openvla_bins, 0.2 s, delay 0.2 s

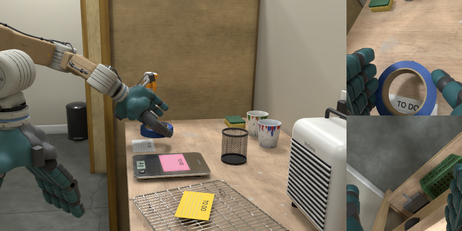R -275 186 693, -1 96 27, 61 -21 77, 156, tips 0 -96 181, 43 93 184, 14 93 184, -14 93 184, -43 93 184. L -45 25 1321, 65 51 56, 34 47 -81, 95, tips 0 61 180, 43 -60 184, 14 -60 184, -14 -60 184, -43 -60 184. Camera 463, 0 -96 -27

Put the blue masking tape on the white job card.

128 128 128 128 128 128 255 128 128 128 128 128 128 128 128 128 128 128 128 128 128 128 113 140 129 130 124 126 130 128 128 128 128 128 128 128 128 128 128 128 128 128 128 128
